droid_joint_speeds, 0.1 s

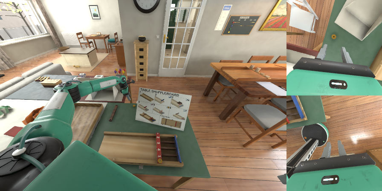R joints 62 79 -50 135 95 -102 31, 385 -356 340, 0 1 -100, 40 -92 0, 24. L joints 72 54 -85 67 -84 68 -49, 691 456 134, 12 -23 -97, -85 -53 2, 48. Torso joints 738. Base. Head 26 40. Camera 131 38 739, 69 33 -65, 43 -90 0

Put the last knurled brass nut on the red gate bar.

[0.00, 0.00, 0.00, 0.00, 0.00, -0.01, 0.00, 0.78, -0.26, -0.18, 0.00, -0.06, -0.07, -0.54, 0.55, 0.57, -0.002, 0.000, 0.000, 0.00, 0.00, 0.00]
